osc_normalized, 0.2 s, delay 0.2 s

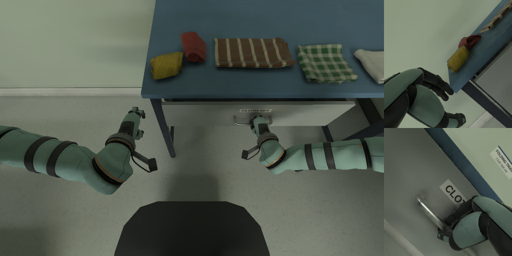R 492 -236 683, 50 0 -87, 87 0 50, 0, tips 13 35 103, 18 43 104, 2 40 103. L 412 151 829, 44 0 -90, -90 0 -44, 34, tips 13 -16 104, 18 -63 106, 3 -62 106. Base. Head 0 52. Camera 165 -1 1293, 45 0 -89, 0 -100 0

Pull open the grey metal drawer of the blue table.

[-0.006, -0.002, 0.000, 0.000, 0.000, 0.000, 1.00, 0.000, 0.000, 0.000, 0.000, 0.000, 0.000, 0.000, 0.000, 0.000, 0.000, 0.000, 0.000, 0.000, 0.000, 0.000, 0.16, 0.000, 0.000, 0.000, 0.000, 0.000, 0.000, 0.000, 0.000, 0.000, 0.000, 0.000, 0.000, 0.000, 0.000]
